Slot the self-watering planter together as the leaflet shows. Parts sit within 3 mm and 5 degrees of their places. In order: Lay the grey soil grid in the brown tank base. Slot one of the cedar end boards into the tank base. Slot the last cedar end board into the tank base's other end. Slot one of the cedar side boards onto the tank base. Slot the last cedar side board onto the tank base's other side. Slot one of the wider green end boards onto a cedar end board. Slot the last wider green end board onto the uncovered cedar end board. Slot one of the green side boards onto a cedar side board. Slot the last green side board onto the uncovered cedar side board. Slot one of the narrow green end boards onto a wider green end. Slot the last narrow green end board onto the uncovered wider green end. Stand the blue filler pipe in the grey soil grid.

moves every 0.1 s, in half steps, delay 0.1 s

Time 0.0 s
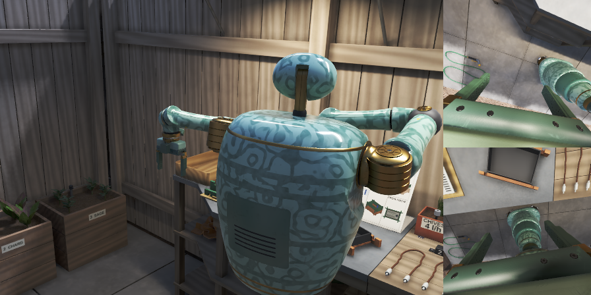C517 R592630587499600500582501443110e653565547 L457641631500600500582500442110e527597630

hold
B501502501
B503507502
B505513504
R497500503 L497502503 B508520507
B511527509
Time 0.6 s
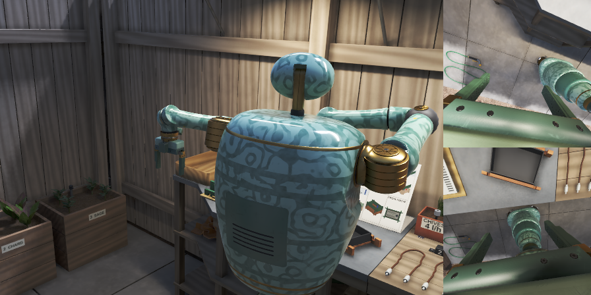C517 R589630591499600500583501444110e650565552 L453641634500600500582500443110e523597634

B513534511
B515540513
B518546515
B520551517
B521556518
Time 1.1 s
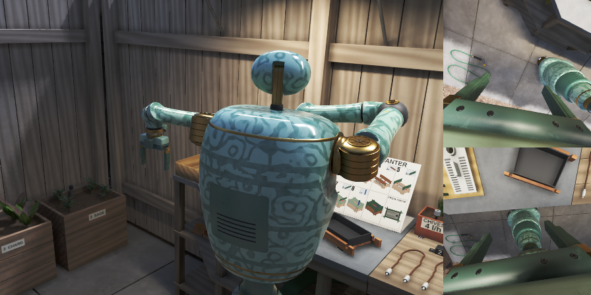C517 R572630612499600500585501448110e634565576 L433641648500600500585500447110e504597652

B523560520
B524562521
B525566522
B526569522
B527570523
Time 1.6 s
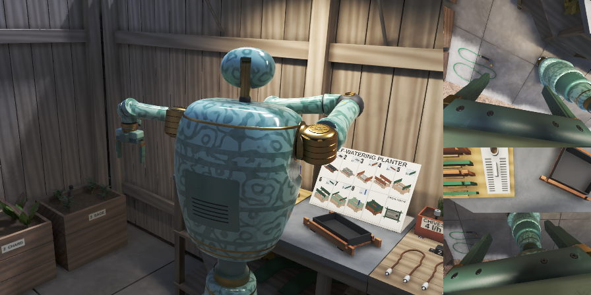C517 R544630643499600500589501455110e609565612 L403641668500600500589500454110e472597677

B527570523
B526570523
B526570523
B526568523
B526566522
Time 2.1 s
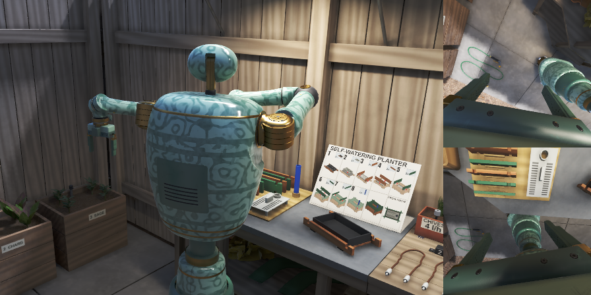C517 R510630674499600500593501462110e577565648 L367641687500600500592500462110e436597702

B525564521
B523561519
B521555518
B520552517
B518546515
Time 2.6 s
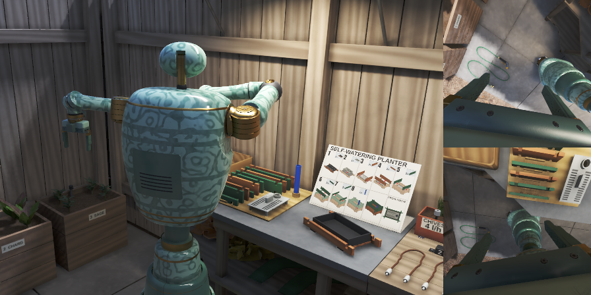C517 R479630698499600500595500469110e549565677 L337641701500600500595500468110e404597721

B516541513
B514534512
B511528510
B508521507
B505515504
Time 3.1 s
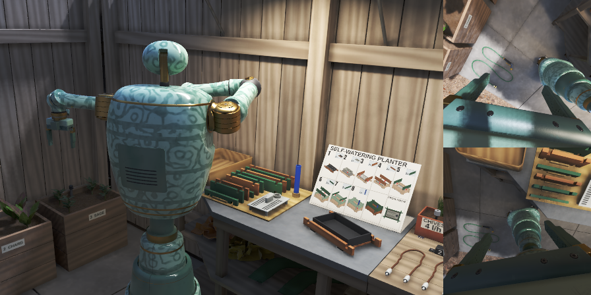C517 R462630710500600500596500473110e532565692 L319641708500600500596500472110e386597730

B503508502
hold
hold
hold
hold
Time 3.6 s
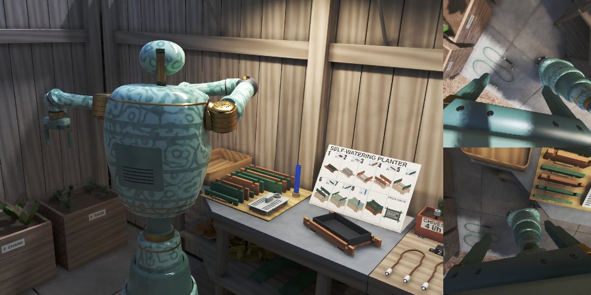C517 R460630711499600500596501473110e530565693 L318641708500600500596500472110e384597731

hold
R517502495500502500460
R540504487500504500460
R570506478500508500460
R590508473500512500460
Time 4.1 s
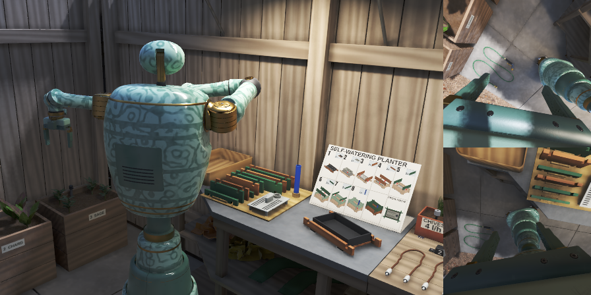C517 R468631709499600500595501470069e538565690 L317641708500600500596500472110e384597731

R603510470500514500466
R607512466499514499500e596512438
R610512466499514499500e594518428
R610514466499512499500e589520420
R613514466499512499500e587522408
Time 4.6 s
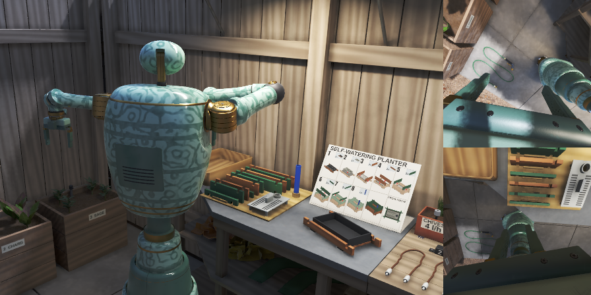C517 R495634701499600500591501459035e562568673 L317641708500600500596500472110e384597731

R610512466499514499500
R609510467499514499500
R609512467499514499500
R612512467499514499500
R612512467499514499500
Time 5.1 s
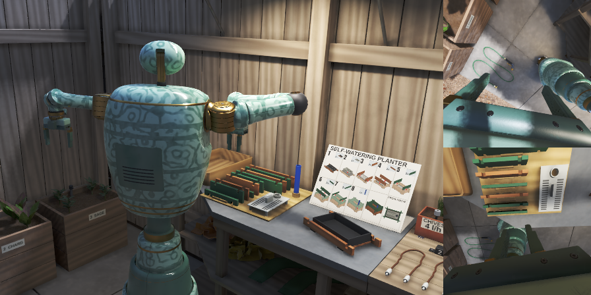C517 R523637693499600500586501448035e579574645 L317641708500600500596500472110e384597731

R613512466500514497500
R609512467500514497500
R606512467499512499500
R596512471499510499500
R577508477499510499500
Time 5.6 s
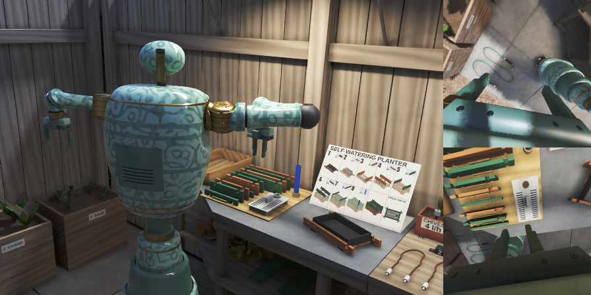C517 R551640684499600500579501439035e583580619 L317641708500600500596500472110e384597731

R553504486
R533502491499504499500
R519502494
R509502497
hold
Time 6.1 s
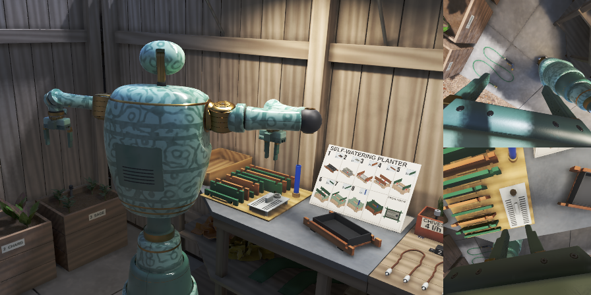C517 R559641682500600500577500436035e582581613 L317641708500600500596500472110e384597731

hold
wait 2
R499502499 L500502500
R500512500e500514500 L500512500e500512503
R500526500e500532500 L500526500e500526506
R500538500e501546499 L500538500e497540508
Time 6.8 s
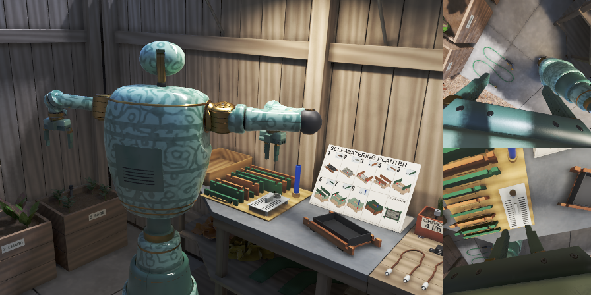C517 R559644682500600500577500436035e582584614 L317644708500600500596500472110e384600731

R500548500e501550501 L500546500e497548508
R500554500e501552501 L500554500e498554507
R500546500e501546501 L500546500e498546510
R501544499e501544501 L499544499e497544511
R500542500e501544501 L499542499499500501500e497544511
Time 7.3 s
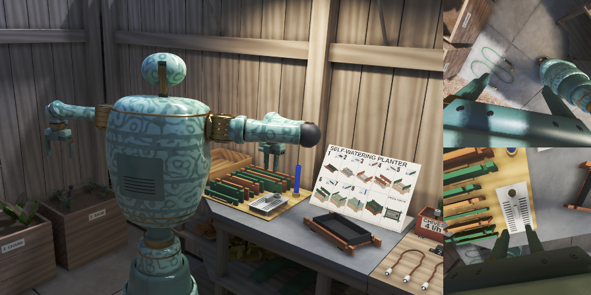C517 R559657682500600500577500436035e583597614 L317656709500600500596500472110e383612734

R499544499e501544501 L500544500e497544511
R500542500e503542503 L500542500e495542513
R500542500e503542503 L501542499e494542514
R500542500e501542501 L501542499e492544512
R501542499e501542501 L500544500e492544512
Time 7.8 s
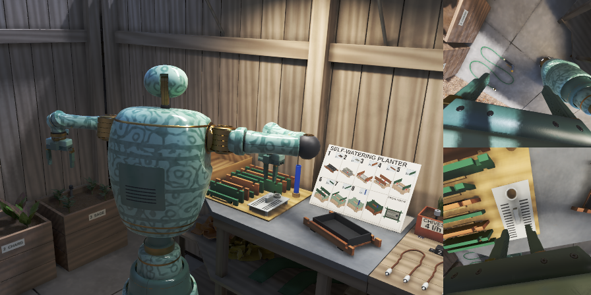C517 R559668682500600500577500436035e583608614 L318668709500600499596500472110e382624737

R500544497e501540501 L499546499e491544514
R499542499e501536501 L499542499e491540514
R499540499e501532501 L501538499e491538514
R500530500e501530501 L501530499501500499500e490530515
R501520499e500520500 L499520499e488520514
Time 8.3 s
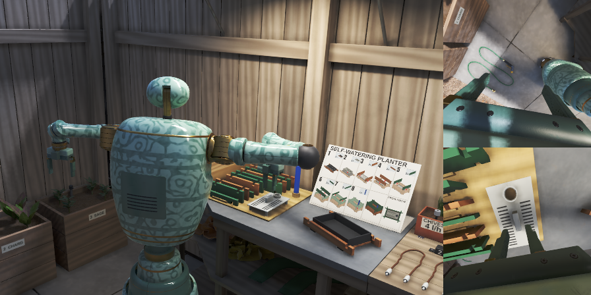C517 R559679682500600500577500436035e584618614 L318678709500600500596500472110e380634741

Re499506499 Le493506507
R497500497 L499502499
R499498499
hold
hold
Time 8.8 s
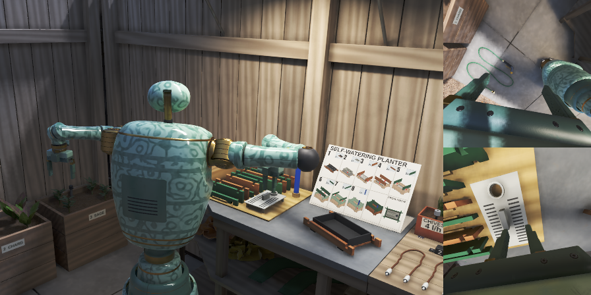C517 R559680682500600500577500436035e584618614 L317679708500600500596500472110e379635742

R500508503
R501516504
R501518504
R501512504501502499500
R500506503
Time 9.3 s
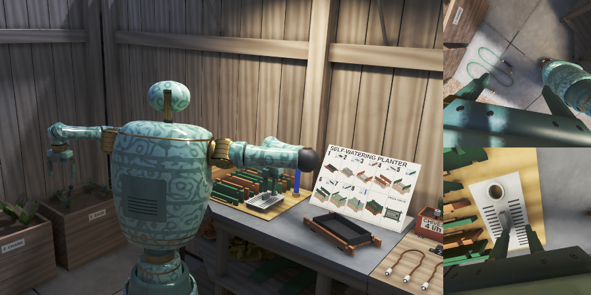C517 R560683683500600500577500436035e584619615 L317680708500600500596500472110e379635742

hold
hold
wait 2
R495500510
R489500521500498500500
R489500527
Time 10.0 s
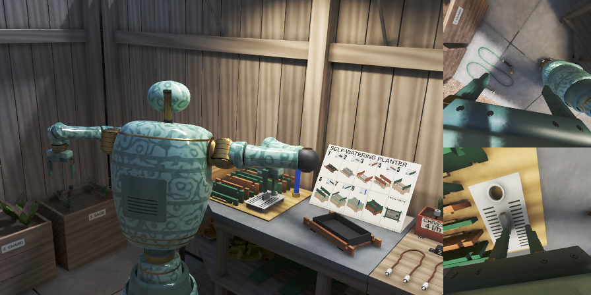C517 R559683685500600500576500436035e584622618 L317680708500600500596500472110e379635742

R491500525
R492500518
R494500511500498500500
hold
R499500501
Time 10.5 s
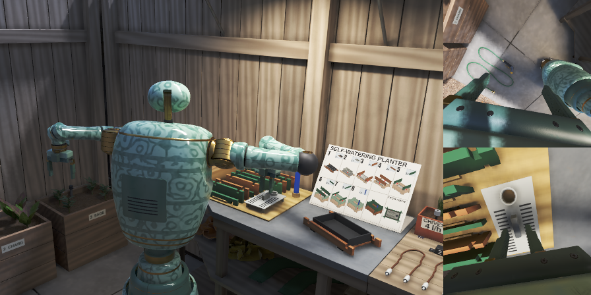C517 R557683690500600500577500437035e585625623 L317680708500600500596500472110e380635742

hold
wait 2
R500508497
R499520496
R500528497
R500528500
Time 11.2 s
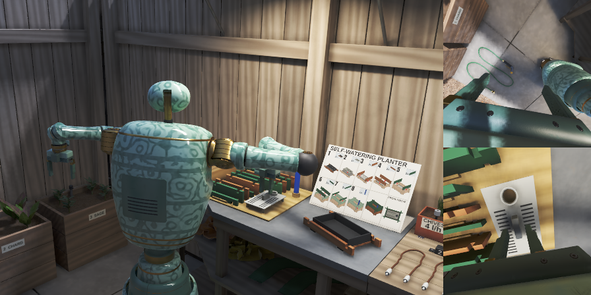C517 R557686689500600500577500437035e585626623 L317680708500600500596500472110e380635742

R500522500
R499516499
R499508499
R500504500
hold
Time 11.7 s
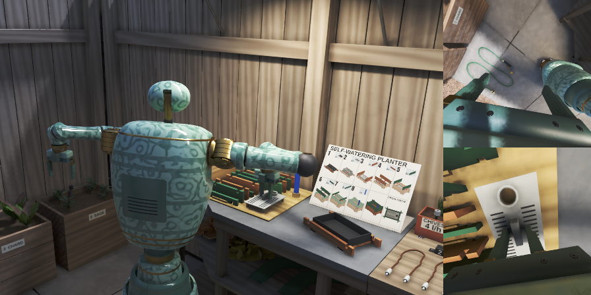C517 R557691689500600500577500437035e585627623 L317680708500600500596500472110e380635742

hold
R499500499500500500466
hold
hold
hold
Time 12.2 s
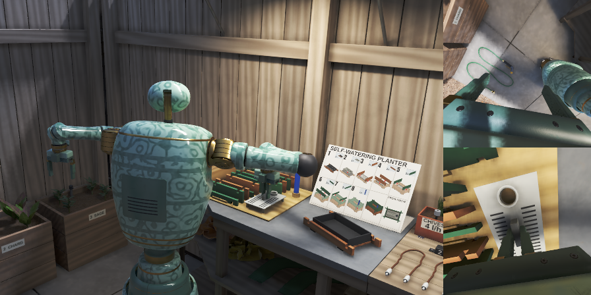C517 R557691689500600500577500437013e585627623 L317680708500600500596500472110e380635742

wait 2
R500482500
R501466499
R506450492500506500500
R513446485500512500500
R522458474500522500500
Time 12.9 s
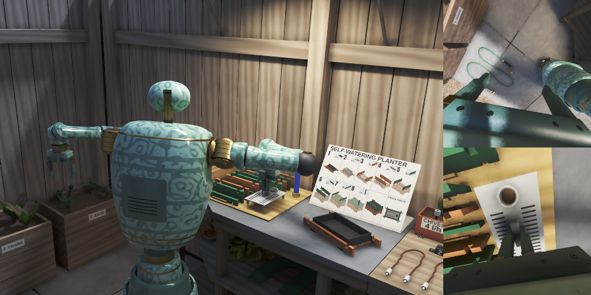C517 R557683688500600500576500435013e585623620 L317680708500600500596500472110e380635742

R531476463500530500500
R537486455500536500500
R539492450500538500500
R540494449500540500500
R541494450499538499500
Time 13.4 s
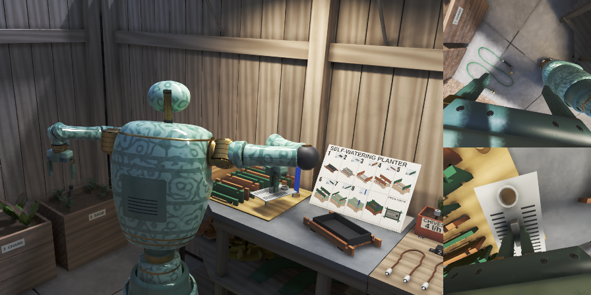C517 R566679678500600500554500416013e581612606 L317680708500600500596500472110e380635742

R543492449499540499500
R541494448500540500500
R540494449500538500500
R541492450500538500500e470474459
R541492450499540499500e472478461
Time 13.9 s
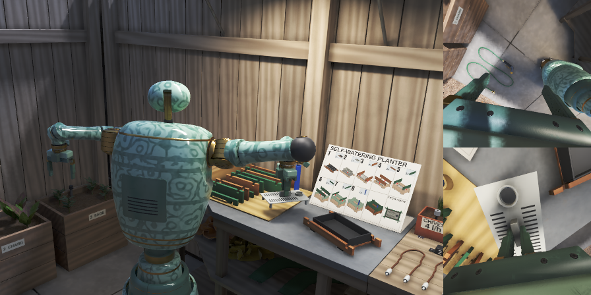C517 R577677665500600500521500402013e573602594 L317680708500600500596500472110e379635742

R540494452499540499500
R541494450500540500500
R540494449500538500500
R540492449499538499500
R541492450499538499500e477486478
